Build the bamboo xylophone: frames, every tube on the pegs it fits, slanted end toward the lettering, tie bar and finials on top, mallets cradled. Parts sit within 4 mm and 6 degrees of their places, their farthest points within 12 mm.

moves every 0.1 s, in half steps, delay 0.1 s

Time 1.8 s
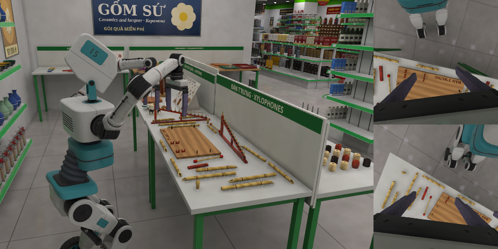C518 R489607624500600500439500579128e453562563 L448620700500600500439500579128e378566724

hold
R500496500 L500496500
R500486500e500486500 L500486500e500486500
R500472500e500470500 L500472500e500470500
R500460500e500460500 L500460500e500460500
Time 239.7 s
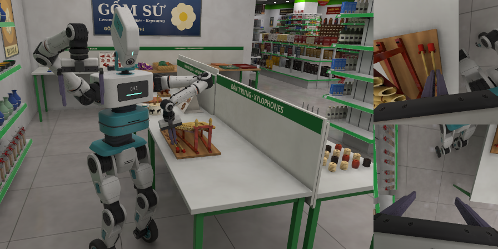C518 R402574536500600500596500527128e350531584 L485673680514595526406522473006e531579704

L505524501
L500518500
L499510498
hold
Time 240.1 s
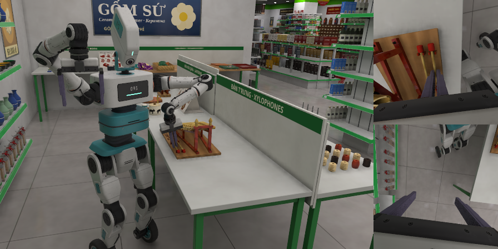C518 R402574536500600500596500527128e350531584 L486677680515595526406522473007e531581704

hold
L500500500497500499510
L500500500497500499509
L500500500500500500500
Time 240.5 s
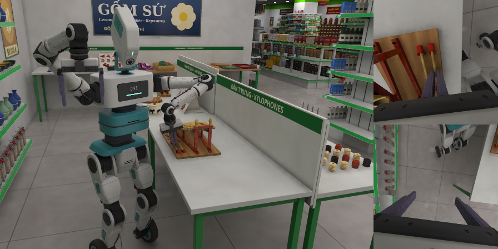C518 R402574536500600500596500527128e350531584 L486677680515596526406522473007e531581704

hold
hold
hold
hold
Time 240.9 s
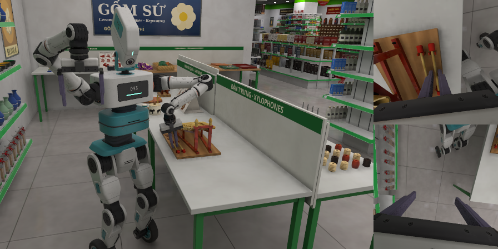C518 R402574536500600500596500527128e350531584 L486677680515595526406522473016e531581704

hold
hold
hold
hold
L498486497
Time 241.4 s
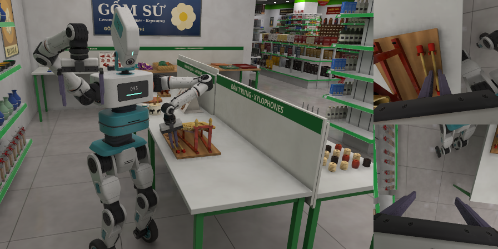C518 R402574536500600500596500527128e350531584 L486677680515595526406522473016e531581704

L495466491
L492446486
L488430484
L481412488499498505500e493444511
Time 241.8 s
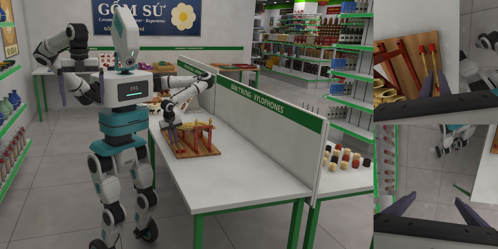C518 R402574536500600500596500527128e350531584 L485668678515596526406522473016e530575703

L474400495497498511537e495442531
L465390495495496515500e494446541
L459382496494496517540e490450543
L457384498495496519540e487452540
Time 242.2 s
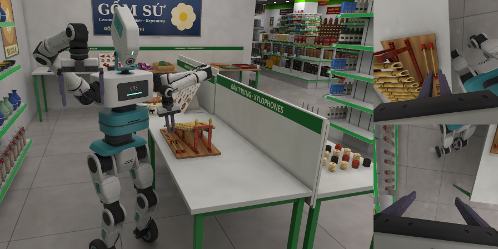C518 R402574536500600500596500527128e350531584 L478645676506597522405513470037e528562711

L459396496497496518523e488460530
L468426498498498513500e491474517
L480454498499498510500e494486510
L490480499
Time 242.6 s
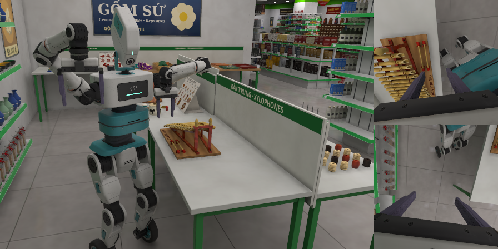C518 R402574536500600500596500527128e350531584 L470625675496598519405502469070e526556716

L497494499
hold
hold
hold
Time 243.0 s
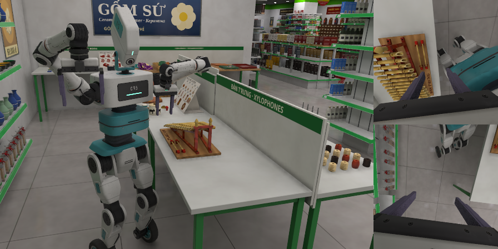C518 R402574536500600500596500527128e350531584 L470624675494598519405500468070e526556717

hold
hold
hold
hold
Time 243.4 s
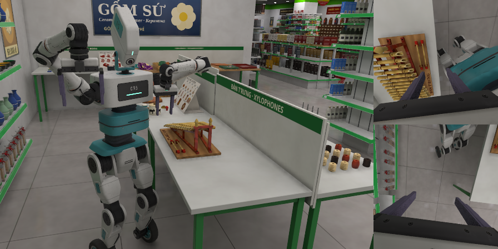C518 R402574536500600500596500527128e350531584 L470624675494598519405500468070e526556717

hold
hold
hold
hold
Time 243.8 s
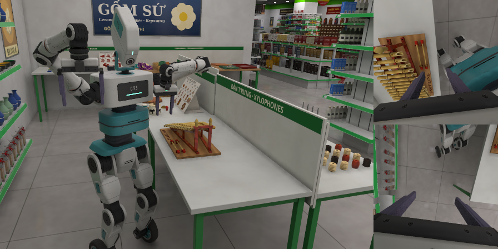C518 R402574536500600500596500527128e350531584 L470624675494598519405500468070e526556717

done
